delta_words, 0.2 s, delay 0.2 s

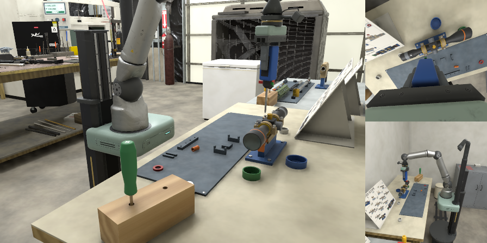R 274 108 946, 0 100 0, -72 0 -69, 42. Base. Camera 378, 0 30 96, 100 2 0

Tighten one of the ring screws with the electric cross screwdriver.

R down 3 close 40 B500500500
